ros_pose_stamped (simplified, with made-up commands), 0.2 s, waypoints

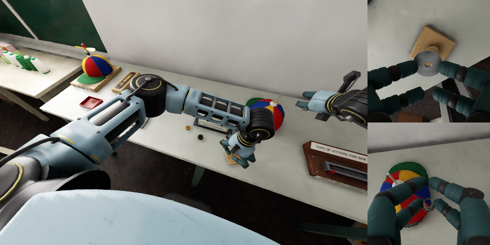R 577 -335 209, 75 -14 -64, -19 -98 0, 1, tips 19 -10 129, 19 7 128, -19 15 131, -19 -16 131. L 362 -119 50, 0 -1 -100, -61 -79 1, 21, tips 19 18 109, 19 -20 110, -19 -13 106, -19 13 106. Base. Head 17 54. Camera 123 19 542, 56 17 -81, 30 -96 0
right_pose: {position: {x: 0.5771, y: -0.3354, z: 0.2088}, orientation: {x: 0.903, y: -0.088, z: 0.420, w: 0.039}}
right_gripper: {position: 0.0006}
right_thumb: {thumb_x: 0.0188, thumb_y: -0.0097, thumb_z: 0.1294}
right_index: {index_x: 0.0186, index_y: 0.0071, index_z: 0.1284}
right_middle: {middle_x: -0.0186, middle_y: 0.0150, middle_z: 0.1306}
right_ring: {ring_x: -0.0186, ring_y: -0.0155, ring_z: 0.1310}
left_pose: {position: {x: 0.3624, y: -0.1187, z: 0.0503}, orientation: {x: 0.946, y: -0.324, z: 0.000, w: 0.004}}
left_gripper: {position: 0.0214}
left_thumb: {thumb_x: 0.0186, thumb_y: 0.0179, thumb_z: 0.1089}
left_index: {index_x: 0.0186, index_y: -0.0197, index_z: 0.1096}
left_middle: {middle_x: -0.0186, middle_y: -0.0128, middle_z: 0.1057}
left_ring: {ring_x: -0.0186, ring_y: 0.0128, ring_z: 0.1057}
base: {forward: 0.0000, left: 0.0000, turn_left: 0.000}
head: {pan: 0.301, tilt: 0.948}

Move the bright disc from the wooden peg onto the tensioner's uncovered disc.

right_pose: {position: {x: 0.5771, y: -0.3352, z: 0.2088}, orientation: {x: 0.903, y: -0.087, z: 0.420, w: 0.040}}
right_gripper: {position: 0.0009}
right_thumb: {thumb_x: 0.0189, thumb_y: -0.0096, thumb_z: 0.1295}
right_index: {index_x: 0.0186, index_y: 0.0070, index_z: 0.1285}
right_middle: {middle_x: -0.0186, middle_y: 0.0070, middle_z: 0.1279}
right_ring: {ring_x: -0.0186, ring_y: -0.0070, ring_z: 0.1282}
left_pose: {position: {x: 0.3875, y: -0.0914, z: 0.0900}, orientation: {x: 0.947, y: -0.322, z: -0.001, w: 0.003}}
left_gripper: {position: 0.0067}
left_thumb: {thumb_x: 0.0186, thumb_y: 0.0125, thumb_z: 0.1060}
left_index: {index_x: 0.0186, index_y: -0.0113, index_z: 0.1050}
left_middle: {middle_x: -0.0186, middle_y: -0.0131, middle_z: 0.1058}
left_ring: {ring_x: -0.0186, ring_y: 0.0131, ring_z: 0.1058}
base: {forward: 0.0000, left: 0.0001, turn_left: 0.000}
head: {pan: 0.299, tilt: 0.945}
